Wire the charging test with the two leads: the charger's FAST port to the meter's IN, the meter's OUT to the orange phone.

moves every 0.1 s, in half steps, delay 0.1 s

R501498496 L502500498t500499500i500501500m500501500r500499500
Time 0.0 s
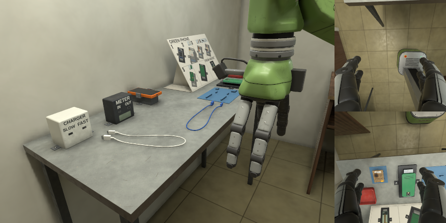C522 R624551537500600500436500423126t518426647i518574647m482574647r482426647e655500467 L539550332500600500564500577126t518574647i518426647m482426647r482574647e611515322

R500498488500496500500t500506500i500494500m500494500r500506500 L493500503500502500500t500494500i500506500m500506500r500494500
R497498472500488500500t500512500i500489500m500489500r500511500 L478500512500506500500t500488500i500512500m500512500r500488500
R492500447500474500500t500511500i500489500m500489500r500511500 L465500531500522500500t500489500i500512500m500512500r500488500
R487502419500460500500t500509499i500489499m500489499r500511499 L459500554500542500500t500491500i500511500m500511500r500489500
R485504409500454500500t500506500i500489500m500489500r500511500 L474502568500558500500t500494500i500511500m500511500r500489500
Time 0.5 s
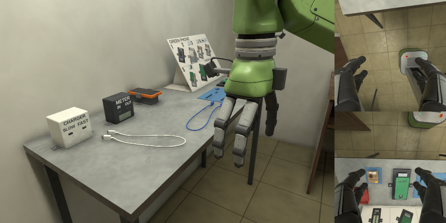C522 R622551529500600500448500415109t518438647i518562647m482562647r482438647e655507463 L533550338500600499573500569108t518562647i518438647m482438647r482562647e606514323

R486504415498456500500t500505500i500489500m500489500r500511500 L499502573502566502500t500495500i500511500m500511500r500489500
R487502419498458498500t500506500i500488500m500488500r500512500 L518502576502568502500t500495500i500511500m500511500r500489500
R487502409498452498500t500507500i500489500m500489500r500511500 L533502587502576502500t500493500i500511500m500511500r500489500
R484504395498446498500t500508500i500489500m500489500r500511500 L545502599502588500500t500492500i500511500m500511500r500489500
R479504390498444498500t500508500i500488500m500488500r500512500 L546504605502594500500t500492500i500512500m500512500r500488500
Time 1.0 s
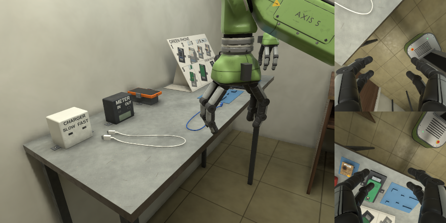C522 R618552505500600501489501401082t518448647i518546647m482546647r482454647e656518446 L536551360500600499600500508083t518553647i518454647m482454647r482546647e601516330

R477504390498444498500t500508500i500488500m500488500r500512500 L538504607502594500500t500491500i500512500m500512500r500488500
R475506391498442498500t500509500i500488500m500488500r500512500 L526504607502596500500t500491500i500512500m500512500r500488500
R474506391496442499500t500509500i500488500m500488500r500512500 L516504607502596500500t500491500i500512500m500512500r500488500
R473506389496442499500t500511500i500488500m500488500r500512500 L510504606502594500500t500490500i500512500m500512500r500487500
R475504389498442500500t500512500i500489500m500489500r500511500 L505504603502594500500t500488500i500512500m500512500r500488500
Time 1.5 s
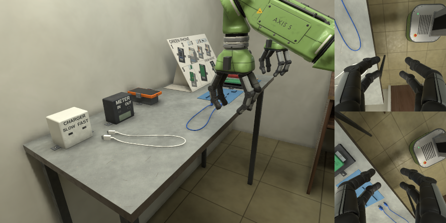C522 R611553472500600501546501411048t518463647i518527647m482527647r482473647e662519421 L543553393500600499561499421048t518537647i518473647m482473647r482527647e596518345

R477504397498446500500t500512500i500494500m500494500r500506500 L502502599502594500500t500488500i500506500m500506500r500494500
R478504404498452498500t500512500i500496500m500496500r500504500 L502502599502594500500t500487500i500505500m500505500r500495500
R482504428498464498500t500503500i500495499m500495499r500505499e518464464 L500502586504582501500t500495499i500504499m500504499r500496499
R490502455498476500500t500510497i500483494m500483494r500517494 L496500568504566501500t500490497i500518494m500518494r500482494
R495500474498488500500t500504500i500500499m500500499r500500499 L498498543502544502500t500496500i500501500m500501500r500499500
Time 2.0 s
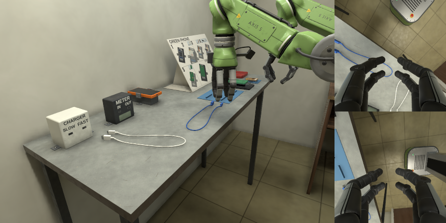C522 R606554452500600501575500434027t518476647i518518646m482519646r482482646e666516410 L543554416500600499491499400025t518523647i518482647m482482647r482518647e590519360

Rt500507498i500494498m500494498r500506498 L500498520502522502500t500494499i500507498m500507498r500493498
Rt500500501i500509503m500509503r500491503 L499498504t500499501i500492502m500492502r500508502
hold
Ri500506502m500506502r500494502 Li500494502m500494502
Li500497501m500497501r500503501
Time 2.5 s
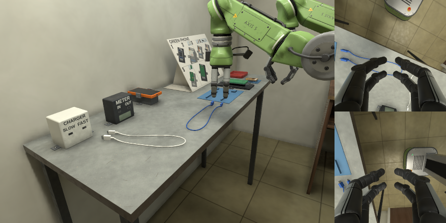C522 R606554450500600500577500436021t518481646i518518646m482518646r482482646e667515409 L542555421500600500476500403018t518518646i518484646m482484646r482516646e588519364

hold
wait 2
R502498498 L503496495
hold
L502498498
hold
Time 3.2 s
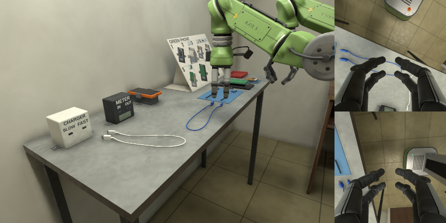C522 R606554450500600500577500436023t518481646i518519647m482519647r482481647e667515409 L543554420500600500476500403020t518518646i518482647m482482647r482518646e588519364

hold
B501501500
B506504501
B513510502
B521516503
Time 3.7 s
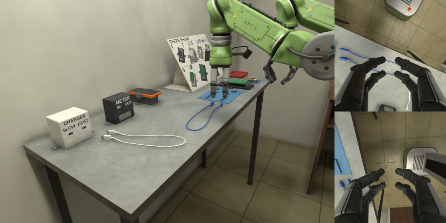C522 R604554450500600500577500437023t518481646i518519647m482519647r482481647e664515409 L540554420499600500476500403020t518518646i518482647m482482647r482518646e585519364

B529521504
B536526505
B541530505
B545534506
B548536507
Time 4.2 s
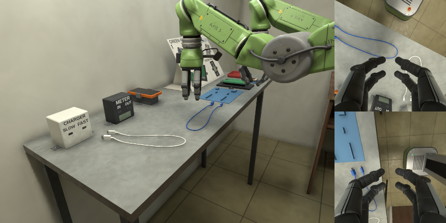C522 R576554450500600500578500438023t518481646i518519647m482519647r482481647e638515410 L513555419500600500478500402020t518518646i518482647m482482647r482518646e559519364

B551538507
B552539507
B552539507
B551538507
B548536507
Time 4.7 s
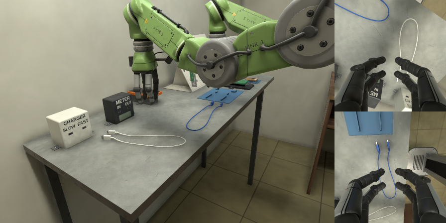C522 R537554449500600500580500440023t518481646i518519647m482519647r482481647e601515411 L475555416500600500481500402020t518518646i518482647m482482647r482518646e524519362

B545533506
B540530505
B534525505
B527520504
B520515503
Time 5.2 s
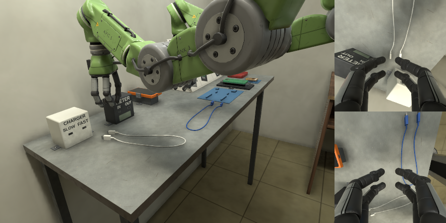C522 R509554447501600500581500442023t518481646i518519647m482519647r482481647e574515411 L448555413500600500483500402020t518518646i518482647m482482647r482518646e498519360

B513510502
hold
hold
hold
hold
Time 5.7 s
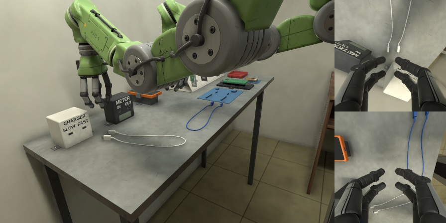C522 R506554447500600500581500442023t518481646i518519647m482519647r482481647e570515410 L444554413500600500483500401020t518518646i518482647m482482647r482518646e494519360

hold
hold
hold
hold
hold
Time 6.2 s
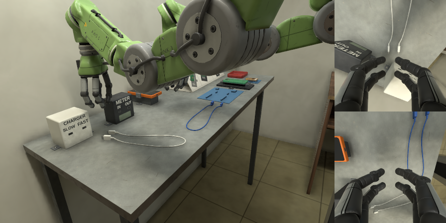C522 R505554447500600500581500442023t518481646i518519647m482519647r482481647e570515411 L444555413500600500483500401020t518518646i518482647m482482647r482518646e494519360

hold
L502508500
L498522500
L496540503
L495550505
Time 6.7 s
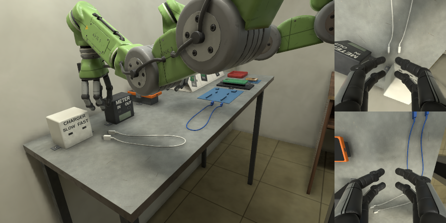C522 R506554447500600500581500442023t518481646i518519647m482519647r482481647e570515411 L444558413500600500483500401020t518518646i518482647m482482647r482518646e494520360

L497546505
L498534502
L502520500
hold
hold
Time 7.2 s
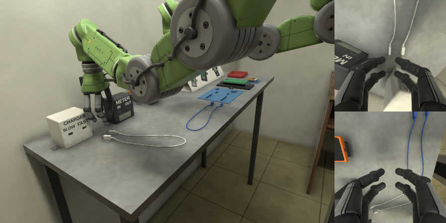C522 R506554447500600500581500442023t518481646i518519647m482519647r482481647e570515411 L443568415500600500483500401020t518518646i518482647m482482647r482518646e494525360

hold
hold
L502510500i500501500m500501500r500499500
L502522500t500494498i500510497m500510497r500490497
L504536499500502500500t500499500i500502500m500502500r500498500
L504544499t500496499i500507498m500507498r500493498
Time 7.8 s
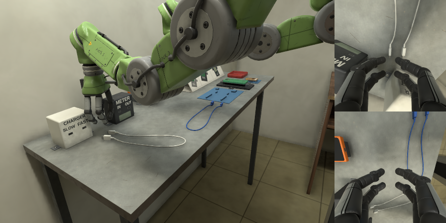C522 R506554447500600500581500442023t518481646i518519647m482519647r482481647e570515411 L443571415500600500483500401013t518515645i518486645m482486645r482514645e495526360

L504544499500502500500t500489496i500516493m500516493r500484493
L502534500t500498501i500501501m500501501r500499501
L502520498t500499502i500500503m500500503r500501503
L501510496t500501503r500502504
L503512495t500497501i500496505m500502501r500498501
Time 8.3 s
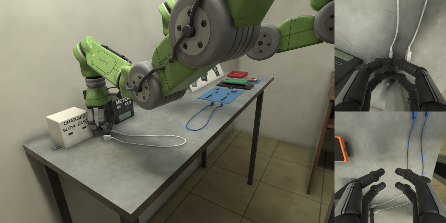C522 R506554447500600500581500442023t518481646i518519647m482519647r482481647e570515411 L443579415500600500482500402000t518511646i518497642m482490646r482510646e495527359

Lt500495500i500497504m500505500r500495500
Lt500499500i500497504m500505500r500495500
Li500497504
L503512493i500498504
L503508493t500499499
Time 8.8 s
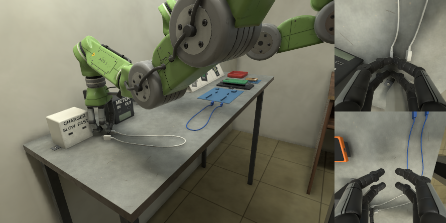C522 R506554447500600500581500442023t518481646i518519647m482519647r482481647e569515411 L443579416500600500482500402000t518512648i518498643m482493648r482507648e495527359

L503496493500500502500t500491496i500501500m500511495r500489495
R498498498 L503482493503496506500
R491496494498500500500 L505468495514482518500t500491496i500503498m500512494r500488494
R479492486496500501500 L511458496526468530500t500492497i500505498m500513494r500487494
R454486474492500500500 L523462492540456537500t500492497i500507497m500514493r500486493
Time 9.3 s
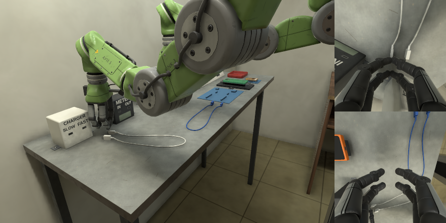C522 R503554446500600498581499442023t518481646i518519647m482519647r482481647e568514411 L444573415487599509494509401000t518508646i518496644m482494647r482505647e501533354

R426482465487500498500 L530470488553446543500t500491496i500508496m500516492r500485492
R404478457486500499500e420458521 L536478483561444544500t500490495i500510495m500517491r500483491
R393476451484502499500 L537480481569446540500t500489495i500511495m500518491r500482491
R395478448482502499500 L537478479576452537500t500492496i500508497m500515493r500485493
R405484449482502501500 L536476477580458534500t500498499i500499501m500506498r500494498
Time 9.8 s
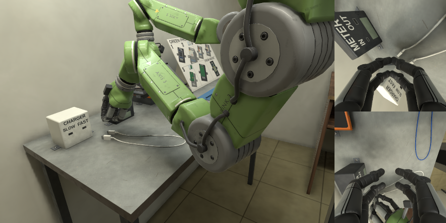C522 R481549435504599486581489442023t518481646i518519647m482519647r482481647e551506415 L451567413445574539525558423000t518507646i518497644m482494647r482505647e523547332

R428494450484502501500 L536476477581468530500t500499499m500505497r500495497
R448504453484500501500 L535476479576476526500i500499500r500495497
R466510462488500502500e475488499 L532482484561486521500e521496449
R481510475492502501500 L525488491546494516500e514492455
R493506485 L515494495528498509500i500501500m500505498
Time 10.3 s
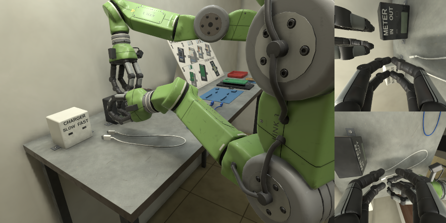C522 R465550422505596472580479444023t518481646i518519647m482519647r482481647e534501417 L458559408421524556518597483000t518508646i518494645m482494646r482506647e540548303

Lr500495498
R502500500498500502500 Lt500497499
hold
hold
R520500508504500501500 L502496491498500500500r500496498
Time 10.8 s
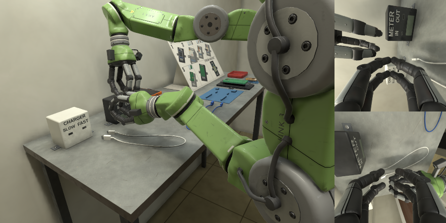C522 R464550422504596471580479444023t518481646i518519647m482519647r482481647e534501417 L459559408420521557517598488000t518508646i518494645m482494647r482506647e540548301

R541502521509500502500 L503496483489500498500t500500499i500499500m500501498r500499498
R568506536513498502500 L501496475470504493500t500505500i500493501m500493500r500508500
R591508550516498501500 L499496474453510486500t500510500i500488501m500486500r500514500
R600508557519498503500 L494500489435518480500t500510501i500488501m500486501r500514501
R602510556521498502500 L487506507424526476500
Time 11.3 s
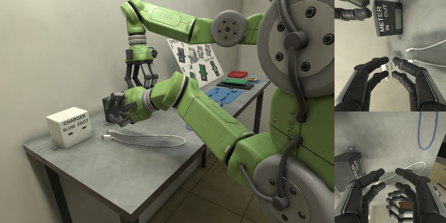C522 R480552431502598482581488442023t518481646i518519647m482519647r482481647e547505415 L459559402425541552523590462012t518514646i518487646m482486646r482515646e542547301

R600512557520498500500 L477510521421536470500m500496500r500504500
R594510556520498500500e570538483 L471510528420544464500r500501500
R573508543516500499500 L467506531423552459500m500501500r500499500
R550506527510500498500 L463504529429556456500t500499500i500501500
R527502513 L458508528439556455500t500497499i500503499m500503499r500497499e380428630
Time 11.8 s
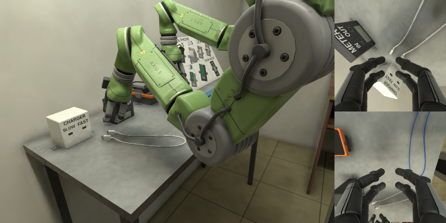C522 R503554446499600498581500442023t518481646i518519647m482519647r482481647e567513411 L453564408463589528513534407022t518519647i518481646m482480647r482521647e522543333

R511500502504500497500 L457512530449552455500t500499500i500501500m500501500r500499500e385420615
R504500499502500498500 L463516529465540464500m500501500r500499500
R502500498 L472516524479524477500r500499500
L486510513490512490500m500501500r500499500
L496502503
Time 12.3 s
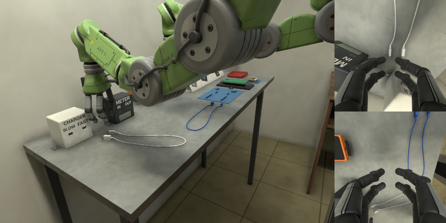C522 R505555447500600500582500442023t518481646i518519647m482519647r482481647e570513410 L443569415500600499481500402020t518518647i518482646m482481646r482519646e495524360

hold
hold
hold
hold
L500500500
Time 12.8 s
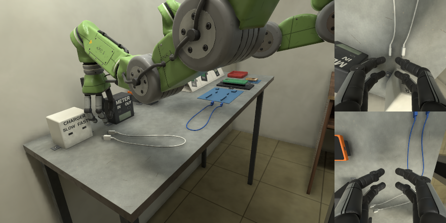C522 R505554447500600500582500442023t518481646i518519647m482519647r482481647e570513410 L443569415500600500481500402020t518518647i518482646m482482646r482518646e495524360

L502500500t500498500i500501500m500501500r500499500
L502508498t500498499i500502499m500503499r500497499
L502522498t500491497i500512496m500512496r500488496
L502536498t500498500i500502500m500503500r500497500
L502546498t500495498i500506498m500506498r500494498
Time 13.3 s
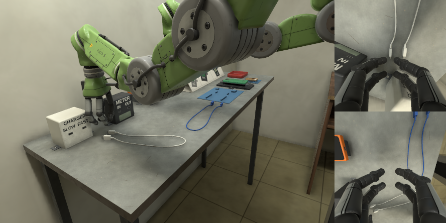C522 R505554447500600500582500442023t518481646i518519647m482519647r482481647e570513410 L443574415500600500481500402007t518512645i518489644m482489644r482511644e495526360

L500540500t500503501i500496502m500496502r500504502
L500528500t500498501i500501502m500501502r500499502
L502514500
L504506497t500497501i500503501m500503501r500497501
Lt500496500i500505500m500505500r500495500
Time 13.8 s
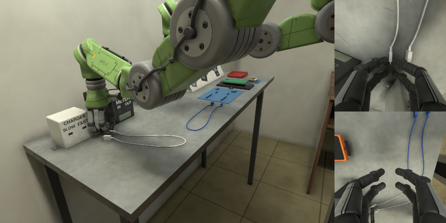C522 R505554447500600500582500442023t518481646i518519647m482519647r482481647e570513410 L443581415500600500481500402006t518511647i518488647m482489647r482511647e495527359

Lt500495500i500505500m500506500r500494500
Lt500500499i500501500m500506500r500494500
Lt500493496i500511495m500510495r500490495
Lt500481489i500528484m500525484r500475484
Lt500471482i500540471m500537471r500463471
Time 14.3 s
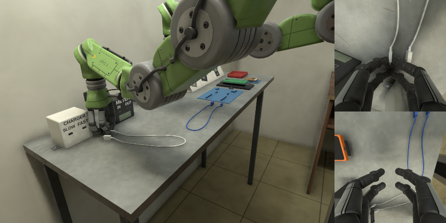C522 R505554447500600500582500442023t518481646i518519647m482519647r482481647e570513410 L443581415500600500481500402002t518509646i518491646m482495646r482505646e496527359

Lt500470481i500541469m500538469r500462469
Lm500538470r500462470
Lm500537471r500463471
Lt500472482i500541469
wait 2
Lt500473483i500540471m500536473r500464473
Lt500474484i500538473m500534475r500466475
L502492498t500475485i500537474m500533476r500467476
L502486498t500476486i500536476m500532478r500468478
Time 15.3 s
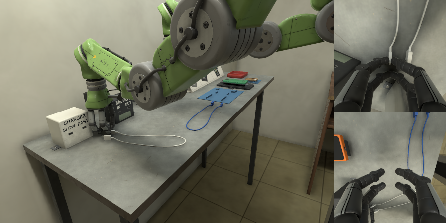C522 R505554447500600500582500442023t518481646i518519647m482519647r482481647e570513410 L443581415500600500481500402000t518507645i518491646m482495645r482505645e496527359

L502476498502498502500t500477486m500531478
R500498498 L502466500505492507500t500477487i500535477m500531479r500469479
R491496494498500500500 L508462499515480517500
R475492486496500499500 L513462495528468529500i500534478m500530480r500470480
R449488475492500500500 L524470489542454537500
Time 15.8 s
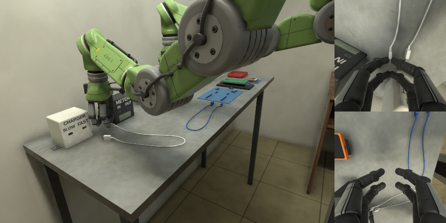C522 R502554446500600498582499442023t518481646i518519647m482519647r482481647e567512411 L444572415486598511495510401000t518507645i518491646m482495645r482505645e502532353

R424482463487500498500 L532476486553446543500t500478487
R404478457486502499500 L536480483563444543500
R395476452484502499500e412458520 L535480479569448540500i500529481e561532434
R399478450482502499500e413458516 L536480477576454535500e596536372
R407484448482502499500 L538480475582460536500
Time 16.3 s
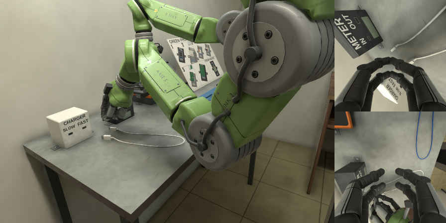C522 R480549435503599485581489442023t518481646i518519647m482519647r482481647e550505416 L451566413445574538526559424000t518505644i518495645m482495645r482505645e523546332

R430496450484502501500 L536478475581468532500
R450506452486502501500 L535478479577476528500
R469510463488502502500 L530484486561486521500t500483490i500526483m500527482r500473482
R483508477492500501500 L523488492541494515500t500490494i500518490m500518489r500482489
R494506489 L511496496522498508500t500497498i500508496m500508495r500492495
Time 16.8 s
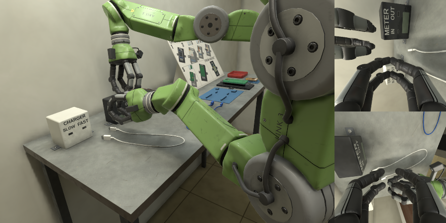C522 R465550423505596473580480443023t518481646i518519647m482519647r482481647e534502417 L458559408421526555520596482000t518505644i518495645m482495645r482505645e539548304

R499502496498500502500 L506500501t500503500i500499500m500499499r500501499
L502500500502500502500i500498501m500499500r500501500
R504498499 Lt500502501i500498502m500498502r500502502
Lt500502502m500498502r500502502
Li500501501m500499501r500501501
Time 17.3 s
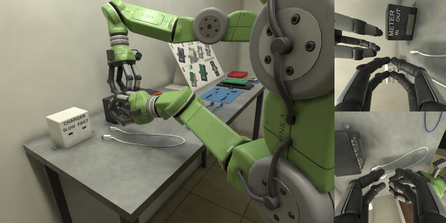C522 R464550422505596471580479444023t518481646i518519647m482519647r482481647e534503417 L459559407420521556517598488000t518509645i518493646m482492646r482508646e540548302

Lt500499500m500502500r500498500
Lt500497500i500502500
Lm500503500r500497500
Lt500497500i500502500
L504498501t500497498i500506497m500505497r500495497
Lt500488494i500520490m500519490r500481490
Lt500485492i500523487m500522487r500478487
